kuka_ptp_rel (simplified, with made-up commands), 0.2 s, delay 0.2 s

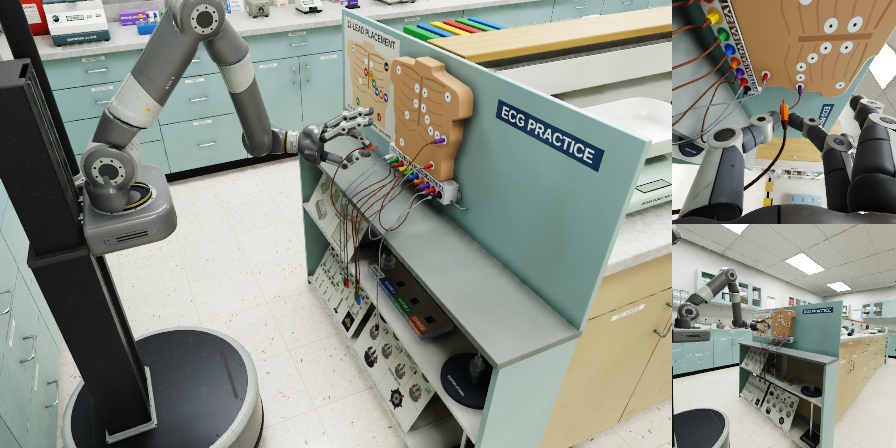R joints 11 33 24 133 67 -96 14, 674 -54 995, 88 -46 -9, 4 -11 99, 5, tips 0 -15 175, 30 95 176, 0 14 177, -30 95 176. Torso joints 685. Base. Camera 135 -1157 1580, 32 77 -56, 92 -39 -2

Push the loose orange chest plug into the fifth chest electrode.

PTP_REL {A1 1.01, A2 1.67, A3 -1.02, A4 -5.62, A5 -2.42, A6 4.20, A7 -2.39}
GRIP(0.0)
